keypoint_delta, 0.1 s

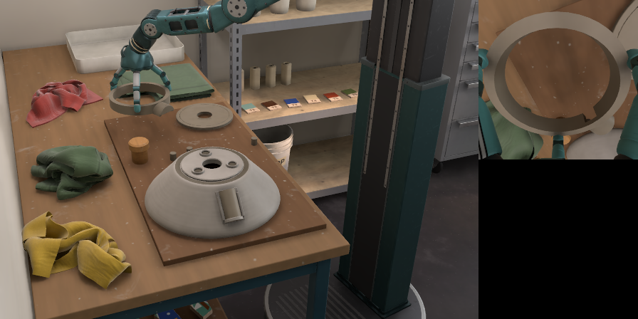R -293 751 1672, 0 100 0, 90 0 -44, 148, tips 0 -95 145, 82 47 146, -83 48 145. Base. Camera 1673, 0 50 87, 100 0 0

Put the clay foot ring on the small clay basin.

R505493494501502499500499496t500519507i472484510m532482510 B500500500
